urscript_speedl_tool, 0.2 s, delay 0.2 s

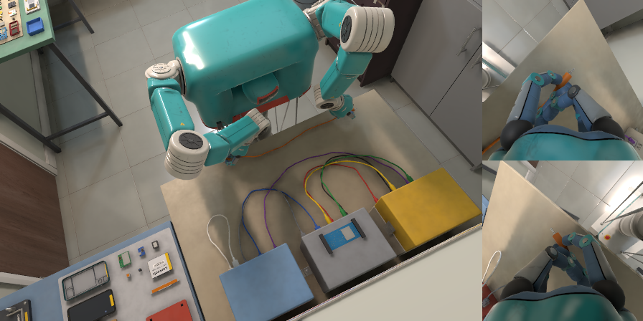R -178 982 508, -55 82 -12, 80 57 18, 0, tips 0 24 80, 8 0 121, 0 -5 97, -12 0 121. L 273 983 674, 52 82 25, 73 -58 37, 0, tips 0 -24 79, 10 0 120, 0 5 97, -9 0 120. Base. Camera 1021, -11 89 45, 99 13 0

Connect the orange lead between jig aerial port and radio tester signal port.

speedl(in_tool([-0.116, -0.063, -0.066, -0.01, -0.38, -0.57]), a=5) # right
rq_move(255) # right
set_thumb([0.000, 0.000, 0.000]) # right
set_index([0.000, 0.000, 0.000]) # right
set_middle([0.000, 0.000, 0.000]) # right
set_ring([0.000, 0.000, 0.000]) # right
speedl(in_tool([-0.105, -0.033, -0.136, 0.01, -0.28, 0.41]), a=5) # left
rq_move(255) # left
set_thumb([0.000, 0.000, 0.000]) # left
set_index([0.000, 0.000, 0.000]) # left
set_middle([0.000, 0.000, 0.000]) # left
set_ring([0.000, 0.000, 0.000]) # left
set_base([0.000, 0.000, 0.00])
